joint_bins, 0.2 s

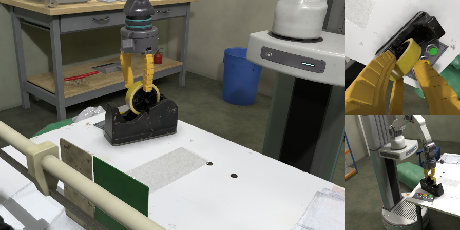R joints 24 54 91 37 109, 480 -184 896, -5 2 -100, 74 -67 -5, 34. Torso joints 573. Camera 1055 465 1212, -67 -62 -41, -70 71 5

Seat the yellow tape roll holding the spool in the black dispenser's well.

128 134 127 123 128 62 128
